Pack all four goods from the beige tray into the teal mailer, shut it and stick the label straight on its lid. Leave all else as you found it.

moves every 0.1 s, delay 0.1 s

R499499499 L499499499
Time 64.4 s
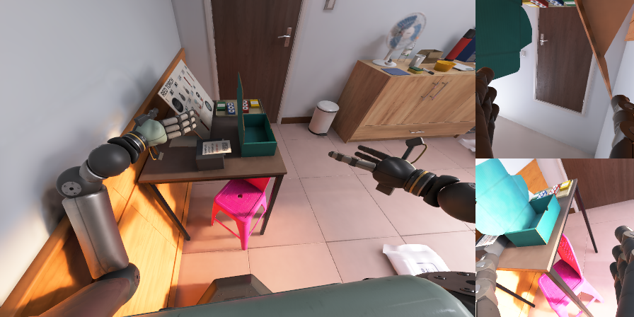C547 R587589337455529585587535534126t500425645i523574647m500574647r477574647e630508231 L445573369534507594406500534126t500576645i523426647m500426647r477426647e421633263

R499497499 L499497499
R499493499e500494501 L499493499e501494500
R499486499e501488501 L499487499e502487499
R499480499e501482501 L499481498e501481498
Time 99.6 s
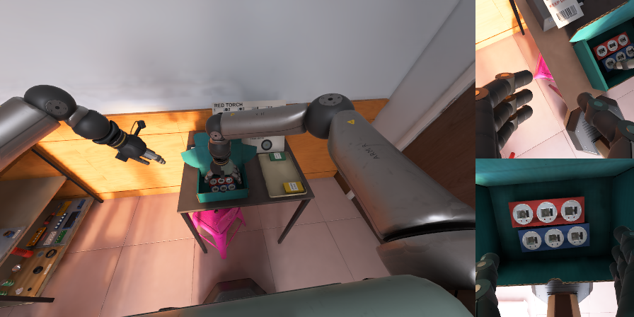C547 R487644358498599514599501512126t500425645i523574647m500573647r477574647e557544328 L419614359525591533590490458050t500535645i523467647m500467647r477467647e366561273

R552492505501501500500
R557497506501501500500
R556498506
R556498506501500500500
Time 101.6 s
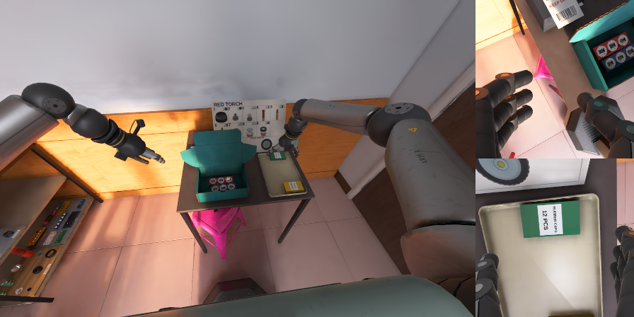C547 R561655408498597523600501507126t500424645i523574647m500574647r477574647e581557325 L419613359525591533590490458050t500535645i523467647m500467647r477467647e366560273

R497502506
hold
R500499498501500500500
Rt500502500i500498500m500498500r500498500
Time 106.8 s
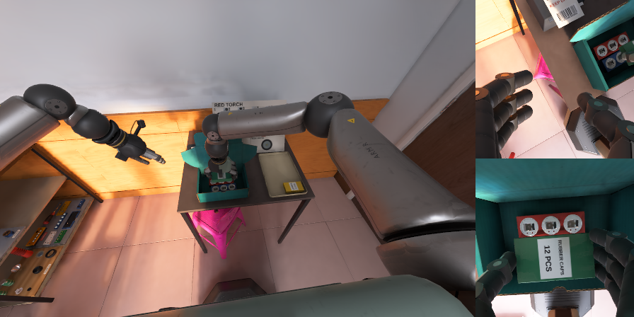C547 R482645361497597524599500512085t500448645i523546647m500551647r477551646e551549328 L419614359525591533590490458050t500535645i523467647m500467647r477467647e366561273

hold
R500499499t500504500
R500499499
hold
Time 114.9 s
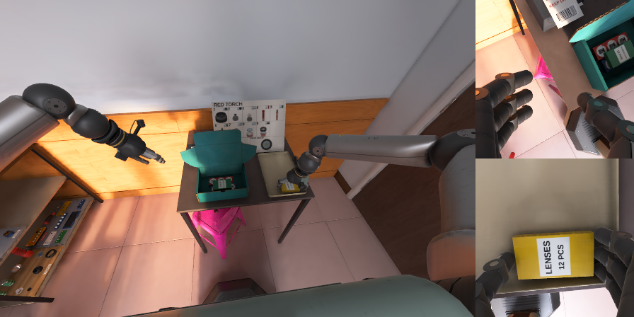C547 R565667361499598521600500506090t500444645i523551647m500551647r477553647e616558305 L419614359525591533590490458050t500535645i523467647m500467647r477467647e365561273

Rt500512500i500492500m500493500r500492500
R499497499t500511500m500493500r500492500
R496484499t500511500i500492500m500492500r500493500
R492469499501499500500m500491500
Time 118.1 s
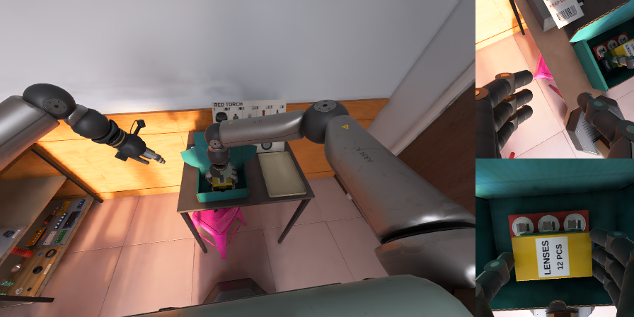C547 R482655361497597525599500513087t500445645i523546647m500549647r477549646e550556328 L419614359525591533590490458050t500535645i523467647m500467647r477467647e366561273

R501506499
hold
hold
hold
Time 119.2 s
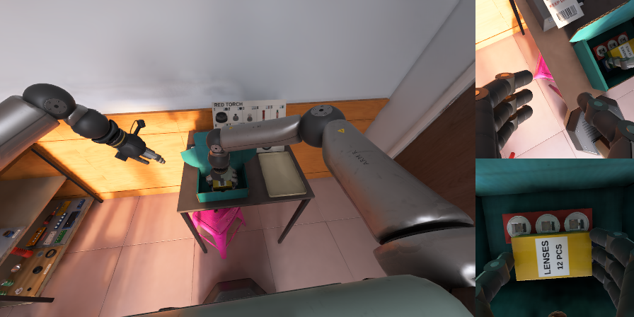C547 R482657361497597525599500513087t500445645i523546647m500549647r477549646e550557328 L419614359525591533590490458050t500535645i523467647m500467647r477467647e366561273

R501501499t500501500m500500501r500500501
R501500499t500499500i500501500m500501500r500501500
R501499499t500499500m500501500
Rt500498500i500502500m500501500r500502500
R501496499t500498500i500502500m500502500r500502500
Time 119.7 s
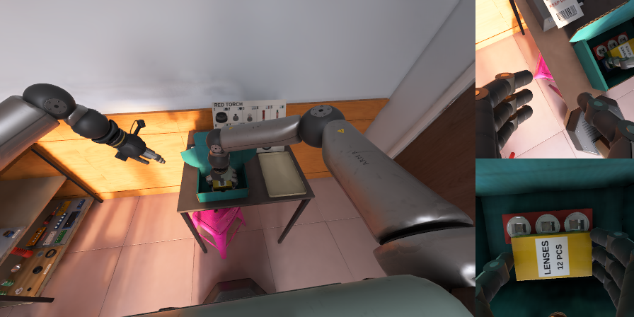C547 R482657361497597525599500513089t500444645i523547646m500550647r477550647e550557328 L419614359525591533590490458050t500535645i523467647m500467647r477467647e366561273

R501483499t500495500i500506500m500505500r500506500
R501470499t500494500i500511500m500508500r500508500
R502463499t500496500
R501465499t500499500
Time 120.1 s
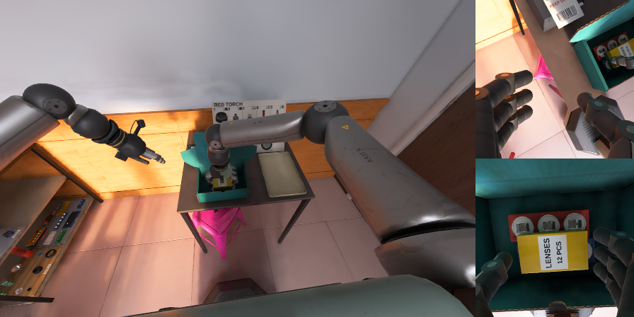C547 R482649361497597525599500513099t500439645i523555647m500556647r477557647e552551328 L419614359525591533590490458050t500535645i523467647m500467647r477467647e366561273

R501478499
hold
R501499500
hold
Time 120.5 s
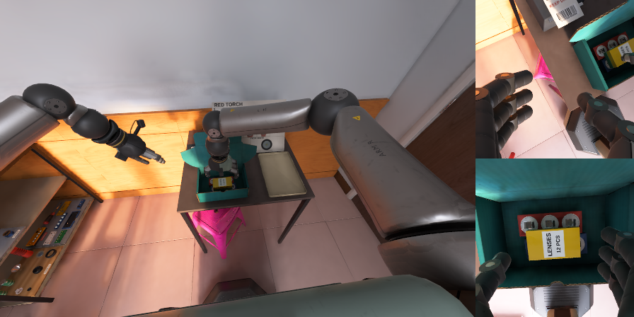C547 R482642361497597525599500513102t500439645i523559647m500558647r477559647e553548328 L419614359525591533590490458050t500535645i523467647m500467647r477467647e366561273

R503497499t500505500i500498500r500499500
R515487498501496502500t500508500i500495500m500496499r500495500 L504497500
R528476499502492503500t500511500i500491500m500493499r500492500 L506496501e503495506
R538469500502490504500t500510500i500489500m500490500r500489500 L508495503e503491506
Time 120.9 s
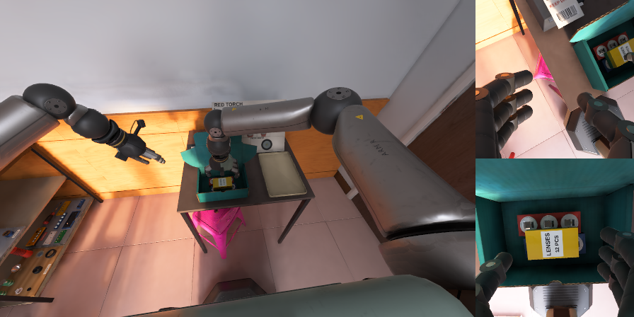C547 R487638361495597526599501517095t500444645i523556646m500556647r477556647e562544328 L420614359525591533590490458050t500535645i523467647m500467647r477467647e367560274

R542466500502488505500i500488500m500490500r500488500 L509494504e504491508
R543465502503487505500t500505500i500488500m500489500r500488500 L509494504e505493510
R542465505502487504500t500504500i500488500m500488500r500488500 L510493505499500500500e507492513
R543466510501486504500t500506500i500489500m500488500r500488500 L512492508498502500500e511490517
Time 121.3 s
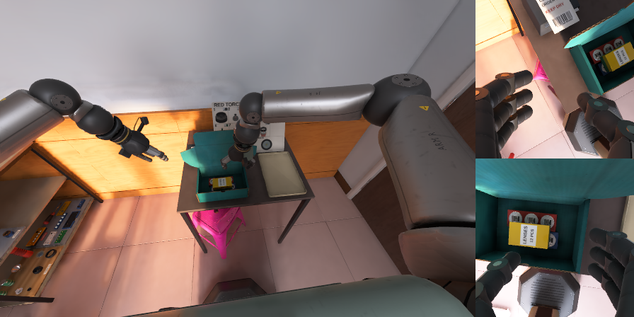C547 R503623362483595528594507534075t500452645i523542646m500544647r477543647e587537321 L423611361525591533590490458050t500535645i523467647m500467647r477467647e368556277

R542468516500484504500t500507500i500495500m500495500r500495500 L515490511498504500500e514485519
R541471523499484503500t500508500i500496500m500495500r500495500 L520489513497505500500e518480523
R536475529499483503500t500509500m500496500 L523489516496506500500e524474527
R519487537498484503500t500501500m500498500 L525497524496505499500e528474529
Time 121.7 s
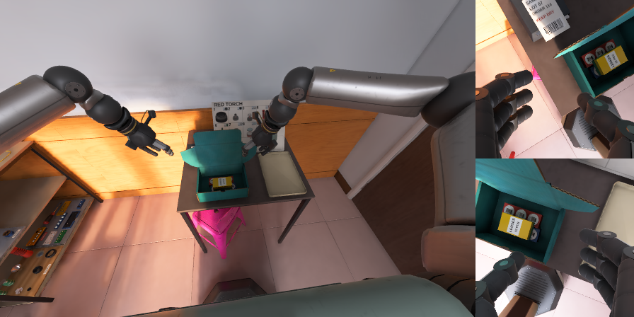C547 R521610370472593522583511555060t500459645i523535647m500536647r477535647e603535313 L430607367527592527588488453050t500535645i523467647m500467647r477467647e375547286

R500500542498487503500t500505500i500496500m500496500r500496500 L524506529497504499500e533478530
R486508538499490502500t500502500i500499500m500499500r500499500 L520511529498503498500e531485526
R482511528499494501500t500501500 L513511522e524493519
R488506514t500506499i500498499m500497499r500498499 L507506510
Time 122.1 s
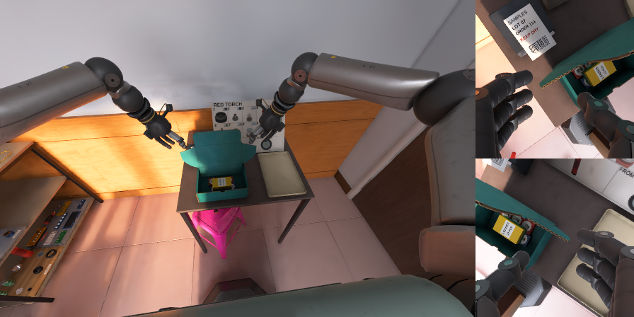C547 R520611386465593514571516568053t500463645i523532647m500533647r477532647e592535318 L440610378531593521584484449050t500535645i523467647m500467647r477467647e387540295

Rt500503500i500501500m500500499r500501500
Ri500501500m500501500
R501498497501500501500m500501500
Rm500501501
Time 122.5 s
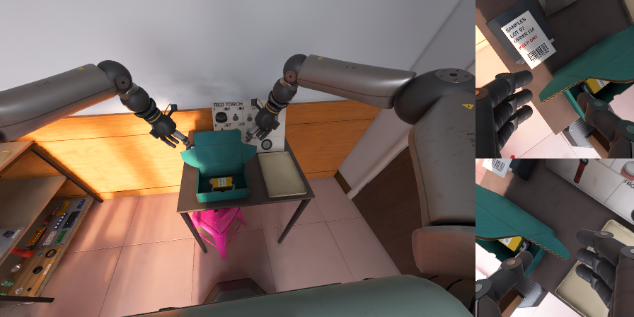C547 R518612389465593514570516569050t500465645i523533646m500533646r477532647e591536319 L441611380531593522584484449050t500535645i523467647m500467647r477467647e388540296

hold
hold
hold
R499498498
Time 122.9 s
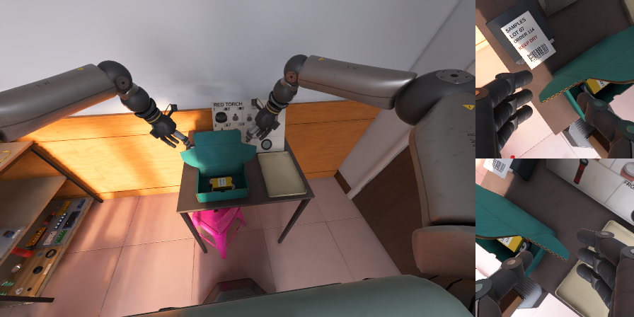C547 R518612388464592514570517569050t500465645i523533646m500533647r477533647e591536319 L441612380531593522584484449050t500535645i523467647m500467647r477467647e388540296

L500498498
hold
hold
hold
R493510498500499500500 L507509500500501500500
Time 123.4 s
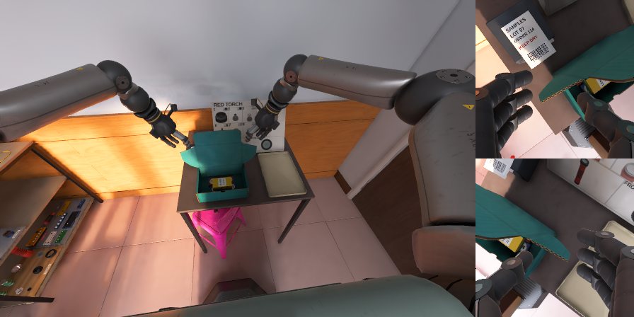C547 R518612389464592514570517569050t500465645i523533646m500533647r477533647e591536319 L441611380531593522584484449050t500535645i523467647m500467647r477467647e388540296

R486520498500498500500 L514519502500502500500
R483524498500500499500 L517523503500499500500
R483521498499505499500 L516520502499495501500
R488515495497511499500 L513514499498489500500
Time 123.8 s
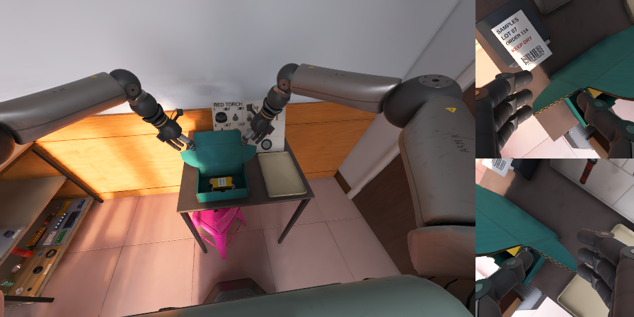C547 R512620388465593514570516569050t500465645i523533646m500533647r477533647e586541322 L446619381530593521585484450050t500535645i523467647m500467647r477467647e391545300

R493508494496515500500 L509508496497485499500
R497504492496517501500 L505505493496483498500
R500502493495518502500 L502502493496482497500
R501502493495519502500 L501502494496481496500
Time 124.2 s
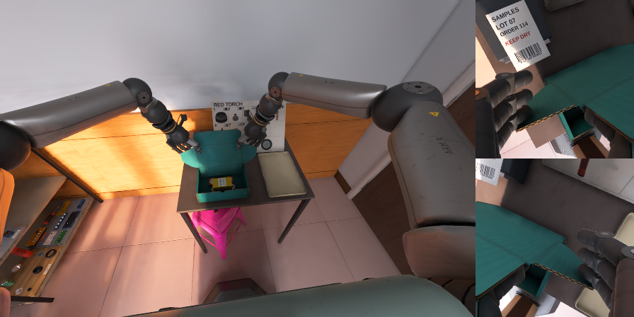C547 R509624386468593515584521551050t500465645i523533646m500533647r477534647e585543323 L450623380527593523593480470050t500535645i523467647m500467647r477466647e391547300

R501503493495519503500 L501502494496481496500r500502500
R500502493495518504500r500498500 L502502493496482496500
R500502493495518504500 L503502493496482495500
R499502493496518505500r500497499 L504502494497482494500
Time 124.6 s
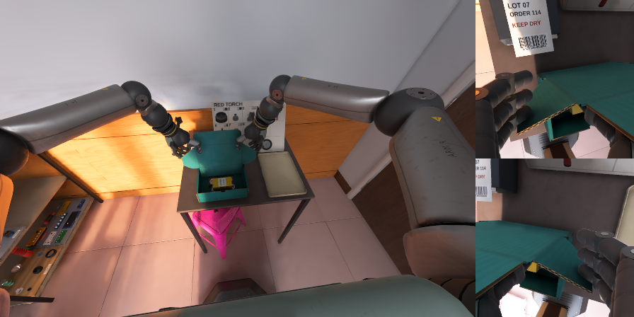C547 R509624384468593517593528525050t500465645i523533646m500533647r477535647e588546322 L450624378527593525596473498050t500535645i523467647m500467647r477466647e389550299

R497502493497519506500 L504502494498481493500r500503500
R495501493498518507500 L506502494499481493500
R494501492498518507500t500499500 L508502494500482492500
R493501492499517508500r500498500 L509501494502483492500
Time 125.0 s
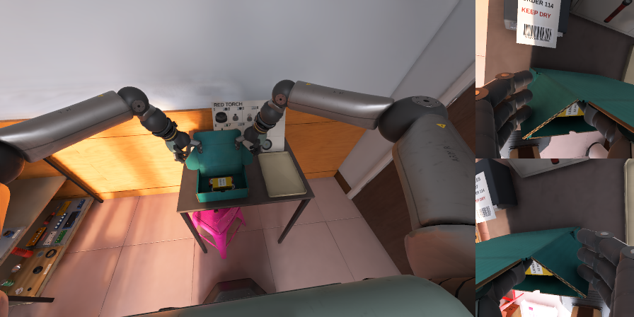C547 R508625382465591522593537498050t500466645i523533646m500533647r477533646e593550321 L452625376529591530590464524049t500534645i523467647m500467647r477466647e385554296

R492501492501517509500 L510501494503483491500t500501500
R489500493503516511500 L513500495506484491500
R487501494505515511500r500498501 L514500497508485491500
R486501495508514511500 L516501498510487491500
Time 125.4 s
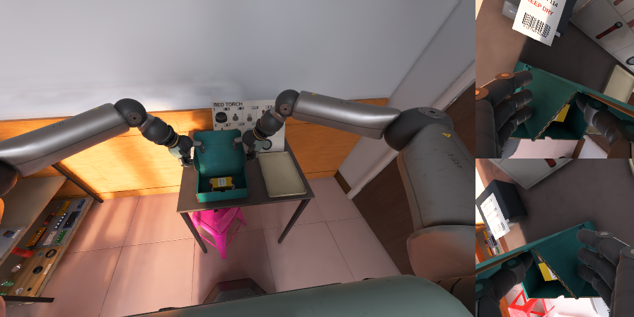C547 R504626379459585533584550477050t500466645i523533646m500533647r477533646e599556318 L456625374532585543576451542049t500534645i523467647m500467647r477467647e380560291

R489499496508511509500 L512499499510489493500r500503499
R505490496502505503500 L497490494503495497500
R522480495495499496500e508482497 L480480490494501502500
R532473494491495493500e507473496 L470474487489505505500e498486499
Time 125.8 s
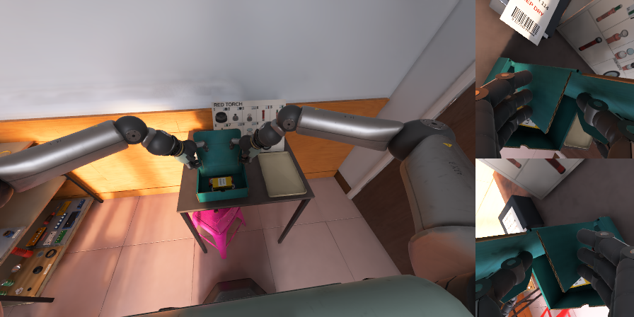C547 R503624378457579543576557470051t500465645i523533646m500533647r477533647e603556315 L457623373532579552567442546050t500534645i523467647m500467647r477468646e376560287

R535473494489494492500 L468473485488506506500r500501500e497474499
R536473496488493491500e502484499 L466474487487506506500e500468500
R534475500488493492500r500501500e495478501 L467475493486507504500r500499501e505466504
R523487514486492497500 L475486508484508499500r500498501e515472514
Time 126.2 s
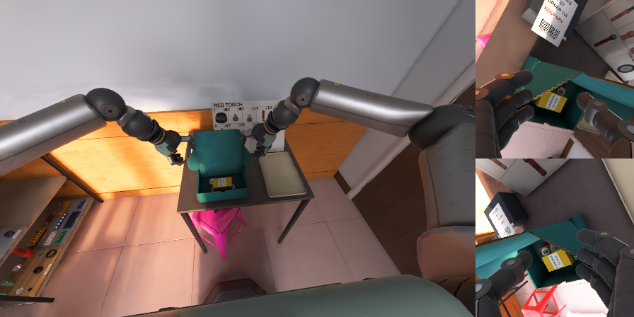C547 R517613376464589527585544470051t500465645i523533646m500533647r477532647e604547314 L444612368529589535575456549050t500535645i523467647m500467647r477469646e376550287

R511494529485492502500 L483494525485508495500e529475526
R502504534485493504500e454490521 L489504533487507493500r500499500e539480533
R499506532487494505500e447487520 L492505532490506492500e545484534
R499501520493496504500e462491513 L495501520494503495500e534491523
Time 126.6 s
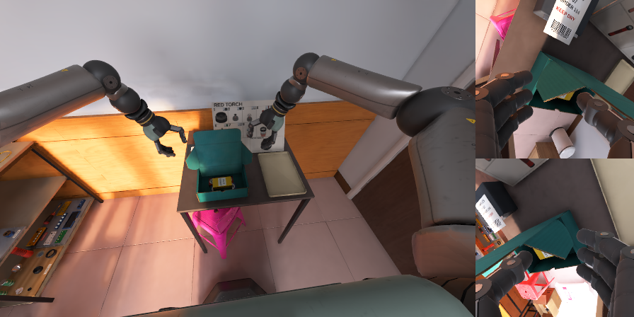C547 R522612387459591503587540471051t500465645i523533646m500533647r477533647e588541321 L437611377539591512578461549050t500535645i523467647m500467647r477467647e390540298

L498498505
R501497497 L500497496501500500500
hold
hold
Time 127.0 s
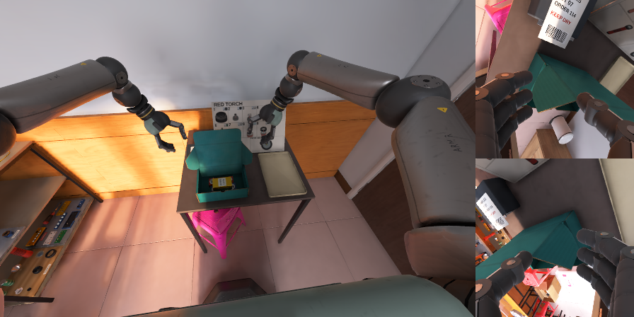C547 R521611390457590498587541471051t500465645i523533646m500533647r477533647e584540322 L437611381542590509578459548050t500535645i523467647m500467647r477467647e393539300

hold
hold
R501500499 L501500499
R501500498 L501500499
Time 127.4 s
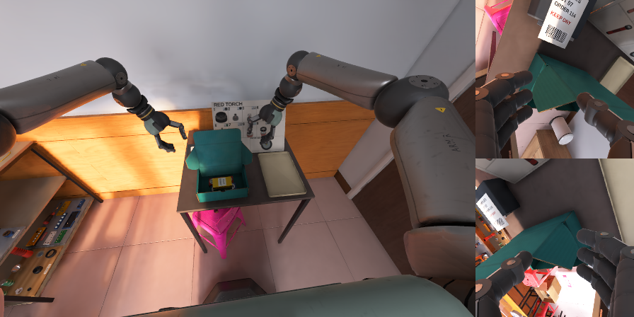C547 R522612390457590498587541471051t500465645i523533646m500533647r477533647e584540322 L437611381542590509578460548050t500535645i523467647m500467647r477467647e393539299

hold
hold
hold
R490508497497497501500 L510508499497503499500
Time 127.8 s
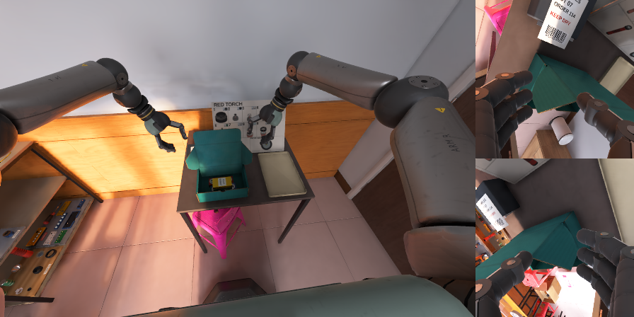C547 R522612391457590499587541471051t500465645i523533646m500533647r477533647e584540322 L437612381542590509578460548050t500535645i523467647m500467647r477467647e393539300

R480517495495495501500 L521517499495505498500
R475521494495494501500 L526520499495506497500
R477518493495495501500 L523518498496504497500
R479513490496499501500 L522513496497501498500
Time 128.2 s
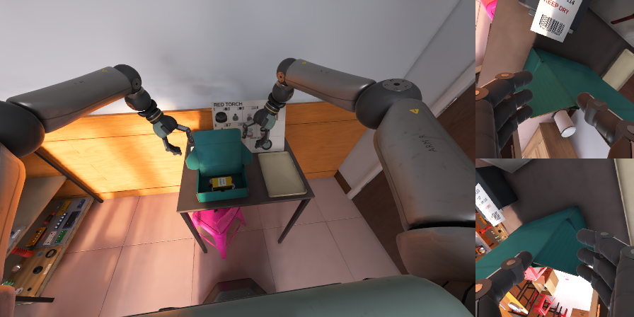C547 R514619389456589489588540475051t500465645i523533646m500533647r477533647e572543326 L445619381545589500580460545050t500535645i523467647m500467647r477467647e403543306

R483509488498503502500 L519509493498497498500
R487505489497508504500 L517505492497492495500
R491503490495513506500 L513502492497488493500
R493503489497514506500r500500499 L510503490499487493500
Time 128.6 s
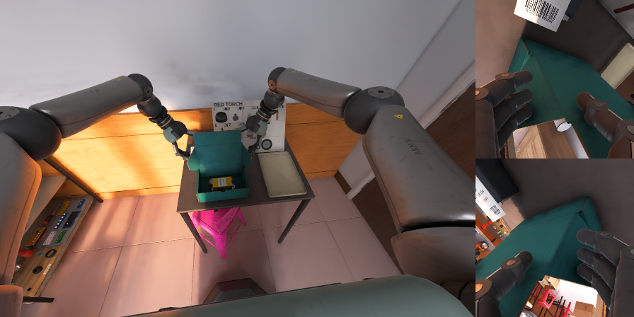C547 R506623386452587488584542467051t500465645i523533646m500533647r477534647e576549326 L453622379550587499574458553050t500535645i523467647m500467647r477466647e400548305

R496503486502511506500r500499499 L508503488503488494500
R499502482509506505500 L505502484510493497500r500502500
R502502480515503504500 L504502479516498500500
R502503479518501503500 L504503478518500502500
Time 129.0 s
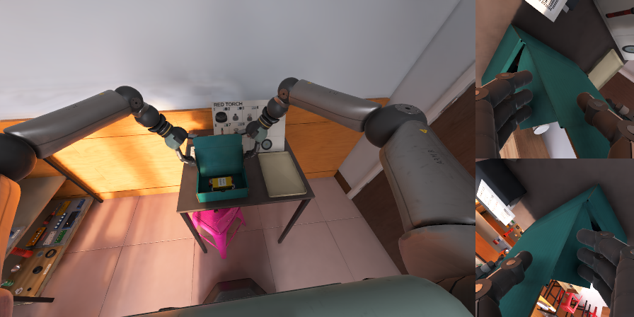C547 R505625380444583500576551459051t500465645i523533646m500533647r477534646e595556319 L455624374554583514564449558050t500535645i523467647m500467647r477466647e383556293

R502505479519500503500r500498500 L504505479519500502500
R502506480518499503500 L504507480519500501500r500502500
R502509481518500503500 L503509480518500501500
R502511482518500503500 L503510481518500502500
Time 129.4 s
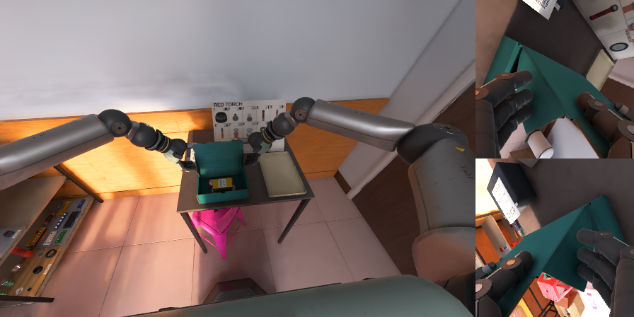C547 R506627372441578523574563475051t500465645i523533646m500533647r477533646e610562310 L456626367552577537565437542051t500535645i523467647m500467647r477467647e371561281

R502512482518500503500t500501500 L503512482519500502500
R502512483518500503500 L503513483518500502500t500499500
R502513484518499502500r500499501 L503513484517501502500
R502514485516497498500 L502514484514503506500
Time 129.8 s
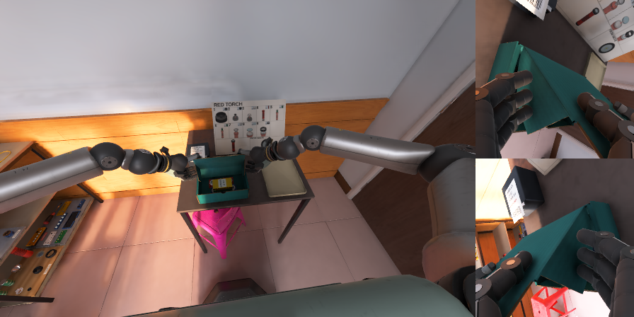C547 R506632366439567542571570492051t500465645i523533646m500533647r477533646e619569301 L457630360549567556567430524051t500535645i523467647m500467647r477467647e365568270

R503515486512495493500 L501515485510505510500
R503512490507493489500 L500513490504507512500
R503512492502492486500r500498500 L499512493499508514500
R502511493499493484500r500499500 L498512494495507516500t500498500
